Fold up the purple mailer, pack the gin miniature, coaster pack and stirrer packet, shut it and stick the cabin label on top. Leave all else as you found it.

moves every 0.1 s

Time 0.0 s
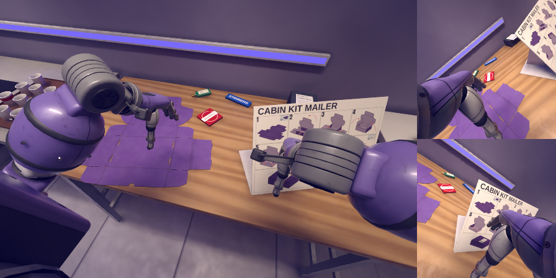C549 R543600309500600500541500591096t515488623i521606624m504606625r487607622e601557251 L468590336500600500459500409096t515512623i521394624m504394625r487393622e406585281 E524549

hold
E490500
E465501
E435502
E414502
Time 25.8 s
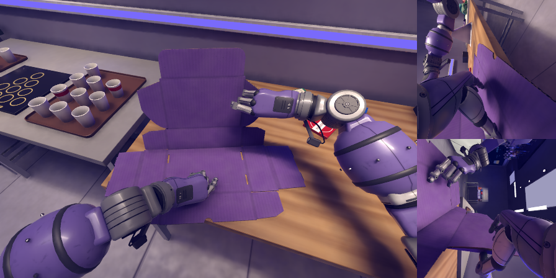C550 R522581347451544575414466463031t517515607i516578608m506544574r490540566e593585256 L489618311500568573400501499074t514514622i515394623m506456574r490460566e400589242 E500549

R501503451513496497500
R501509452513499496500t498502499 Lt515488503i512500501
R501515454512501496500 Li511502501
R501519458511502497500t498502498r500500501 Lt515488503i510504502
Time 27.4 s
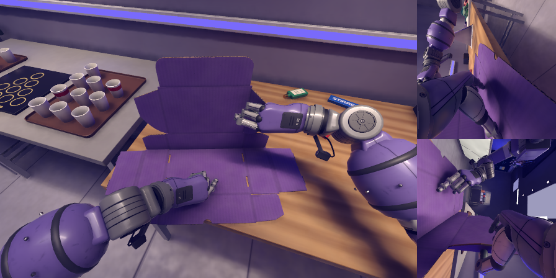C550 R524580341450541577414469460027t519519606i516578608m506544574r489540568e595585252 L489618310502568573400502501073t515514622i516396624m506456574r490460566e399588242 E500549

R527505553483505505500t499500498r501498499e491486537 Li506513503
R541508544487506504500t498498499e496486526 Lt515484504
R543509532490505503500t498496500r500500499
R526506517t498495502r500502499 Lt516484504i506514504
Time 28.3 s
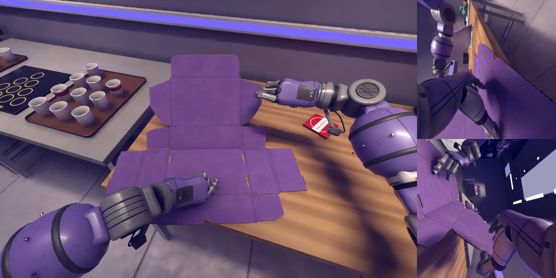C550 R540583360453553571413457474030t516516607i516578608m506544574r490540566e593579264 L489618310501568573400502500072t514513623i516395624m506456574r490460566e400588242 E500549

hold
hold
Lt517484503i506514504
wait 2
Lt517483504
Li505514504
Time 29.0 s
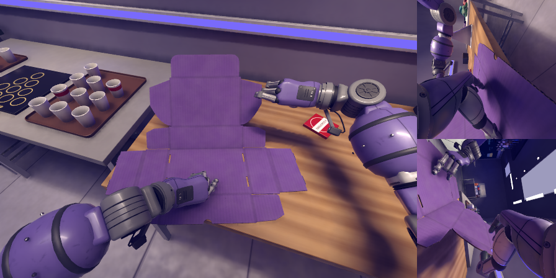C550 R540583360453553571413458474030t516516607i516578608m506544574r490540566e593579264 L489618310501568573400501500073t515513623i516395624m506456574r490460566e400588242 E500549

hold
hold
R503522496494500500500
R505544491488500499500
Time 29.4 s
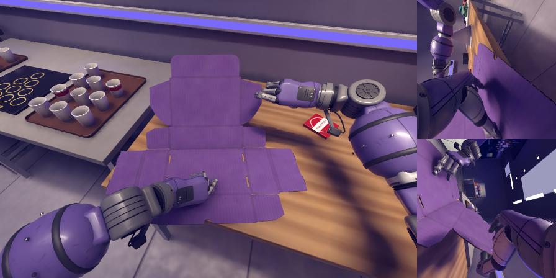C550 R540586359453555569413457475030t516516607i516578608m506544574r490540566e593580264 L489618310501568573400501500072t514513623i515395624m506456574r490460566e400588242 E500549

R505556489485500499500 Lt518483503
R504555489485500498500
R498546490487500498500e496505497
R491536492490500499500e496504499
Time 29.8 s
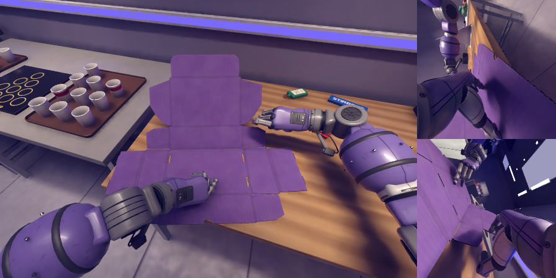C550 R541608354454568557412454484030t516516607i516578608m506544574r490540566e591583261 L489618310501568573400501500072t515513623i515395624m506456574r490460566e400588242 E500549

R483518495494501499500 Lt518483504
R478505495497502498500
R481492490498505495500 Lt517482504
R486486484496508493500 Lt517483504
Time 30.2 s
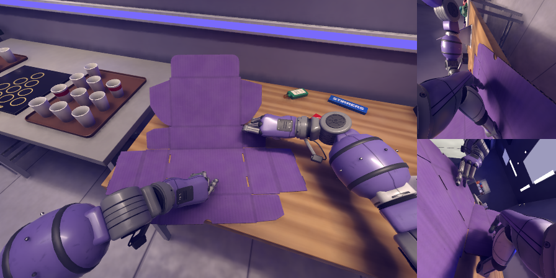C550 R534611350458573554411457490030t516516607i516578608m506544574r490540566e591584259 L489618310501568573400501501072t515513623i515395624m506456574r490460566e400588242 E500549

R487484481495510491500
R483486482495510491500
R477489485495510491500
R473492488495510492500
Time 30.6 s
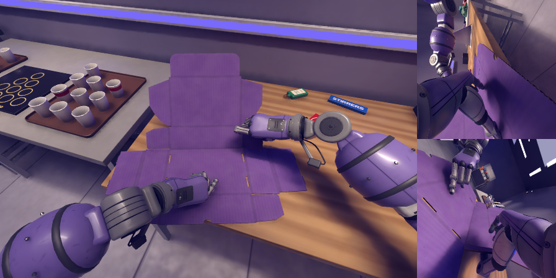C550 R528606343476581554405469505030t516516607i516578608m506544574r490540566e599580256 L489618310501568573400501501072t515512623i515395624m506456574r490460566e400588242 E500549

R470496492495509494500 Lt517484503
R470502495496507495500 Lt518484503
R470508499497504497500
R471513501497502498500 Lt518484503
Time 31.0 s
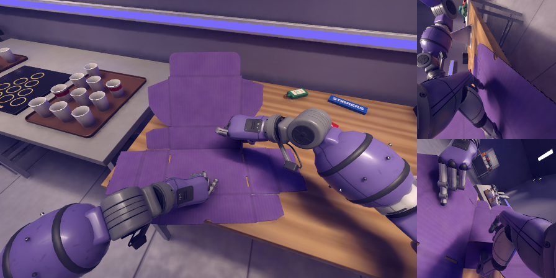C550 R516606340488585551404477516030t516516607i516578608m506544574r490540566e594582260 L489618310501568573400501500072t515513623i515395624m506456574r490460566e400588242 E500549

R475516505497501499500
R480517508t500501500 Li506513503
R484518510499500500500m500499499
R490515510499500500500m500498499 L498512501
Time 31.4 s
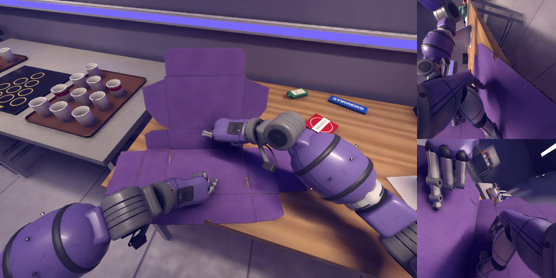C550 R507612342489587548404478518030t516516607i516578608m506544574r490540566e586586264 L489618310501568573400501500072t515513623i515395624m506456574r490460566e400588242 E500549

R505499502500500500500m500499500 L498503503497497501500
R521483492502500501500 L498493505496496500500
R531477488503499502500 L499487509492496500500t516485503
R534479489502498502500 L502485513487496499500t511490502i503506502
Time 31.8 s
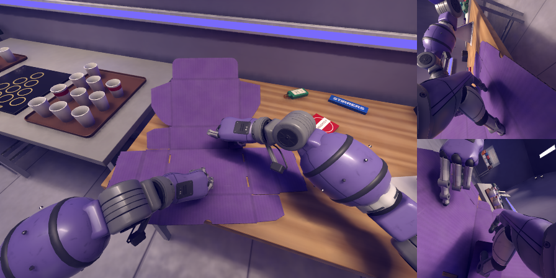C550 R513607340488586550404477517029t516516607i516578608m506543574r490540566e591583261 L488615312498572569400500497056t527502626i521407627m506456574r490460566e401588245 E500549

R536485494501499503500 L503489520478497498500t503497500i496491498
R537491495500501504500 L504493526470499498500t488510498i495487497
R530500489495510505500 L504496528466500498500t486514497i494488496
R522505481489519507500 L504497527466500498500t486512497i497494498
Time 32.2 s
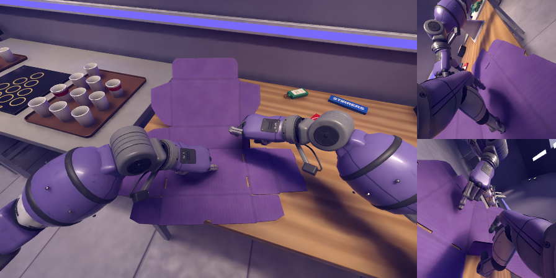C550 R527603337486586550406472521029t516516607i516578608m506543574r490540566e602577252 L490613320498592538400500495065t522506625i516396624m506456574r490460566e406583263 E500549

R518509474485524508500 L504500524469500498500
R518510473484526508500 L504505518475500498500
R518512472484527508500 L502511511485500498500t499501500
R518512472484527508500 L500514504494500499500t500501500
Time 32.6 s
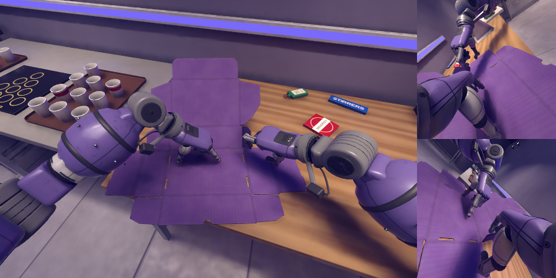C550 R535607325490593534424471558029t516516607i516578608m506543574r490540566e606579239 L491615326500600504400500495072t515512623i515394624m506456574r490460566e416579275 E500549

R518512471484527508500 L500511500
R518512472484526507500
R512508481489517505500
R505504493496507502500
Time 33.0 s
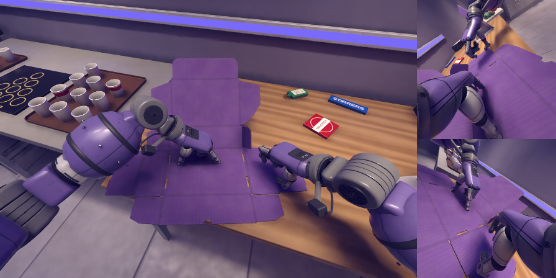C550 R541612314489598519451479584029t516516607i516578608m506543574r490540566e606581228 L491617326500600503400501495073t515513623i515394624m506456574r490460566e416580275 E500549

hold
hold
Lt500499500
hold
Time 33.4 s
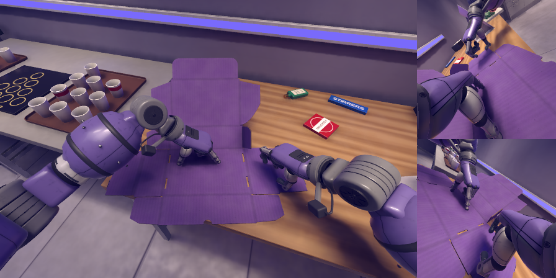C550 R542612314490598519451479585029t516516607i516578608m506543574r490540566e606582228 L491617326500600503400500495073t515513623i515394624m506456574r490460566e416580275 E500549

R499500499
R499499498
hold
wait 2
Lt500498501
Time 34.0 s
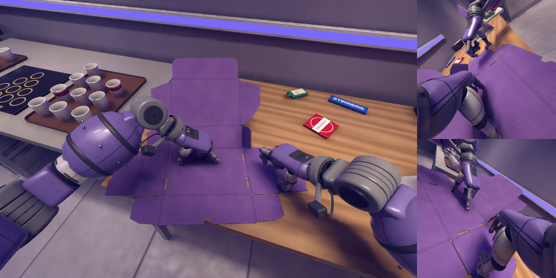C550 R541612314490598519451479585029t516516607i516578608m506543574r490540566e606581228 L491617326500600503400500495073t515513623i515394624m506456574r490460566e416580275 E500549

hold
hold
L500501501t500498500
L500501502 B498500500
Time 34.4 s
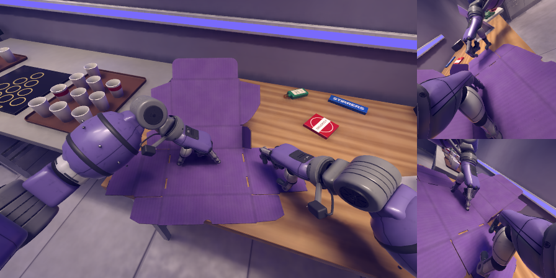C550 R541612314490598519451479585029t516516607i516578608m506543574r490540566e606581228 L491617326500600503400500495072t515512623i515394624m506456574r490460566e416580275 E500549

L500501504 B496500500
L501500506 B493499501
L501500509 B491499501
L501500511 B490499501
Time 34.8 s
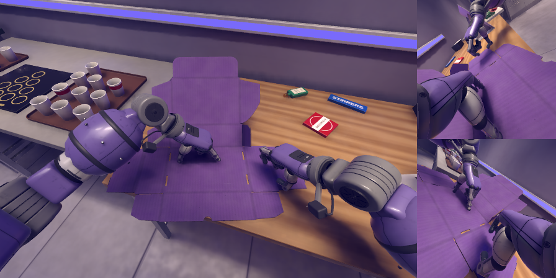C550 R541612314490598519451479585029t516516607i516578608m506543574r490540566e606581228 L491617329500600503400500495072t515512623i515394624m506456574r490460566e418580276 E500549

L501500512t500497500 B488500501
L501501514t500496500 B486500501
L501501515500501500500 B485499502
L501501516 B484499502
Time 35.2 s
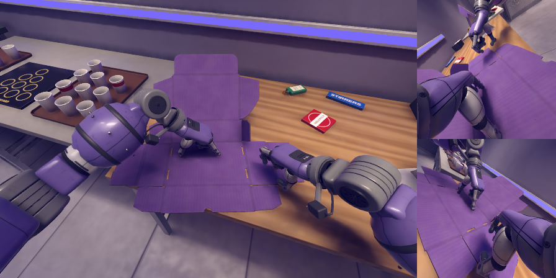C550 R542612314490598519451479585029t516516607i516578608m506543574r490540566e606581228 L492617335500600503400500495069t515509623i515394624m506456574r490460566e421578279 E500549

L501501517 B484499502
L501501517 B484499501
L501501517 B483499501
L502501516 B484499502
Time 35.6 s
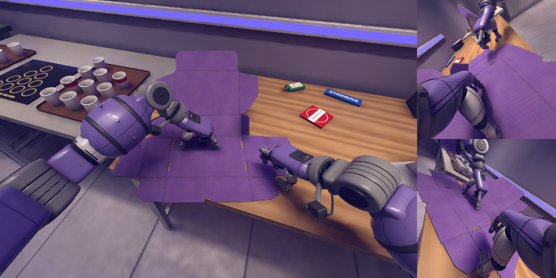C550 R541612314490598519451479585029t516516607i516578608m506543574r490540566e606581228 L492617341500600503400500496069t516509622i515394624m506456574r490460566e426576283 E500549

L501501516 B484499502
L501501515 B486499502
L501501513500501500500 B487499501
L501501511 B489500501
